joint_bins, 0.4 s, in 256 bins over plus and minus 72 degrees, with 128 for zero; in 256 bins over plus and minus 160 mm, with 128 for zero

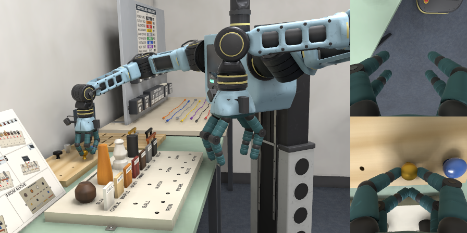R joints 74 66 -90 91 -97 75 -25, 481 -370 854, 0 0 -100, -62 -78 0, 20, tips 19 -17 130, 19 19 131, -19 5 126, -19 -5 126. L joints 49 109 -44 137 -77 85 -147, 303 361 1013, 0 0 -100, -100 0 0, 60, tips 18 38 131, 19 -38 131, -19 -38 131, -19 38 131. Torso joints 704. Base. Camera 688 984 1238, -38 -91 -19, -92 39 -4

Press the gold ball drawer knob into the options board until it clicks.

133 130 131 135 130 135 131 10 127 126 129 128 129 130 128 130 130 128 126 130 128 128 128 128 128 128 128 137 128 128 128 128 128 128 128 128 128 128 128 128 129 128 128 128
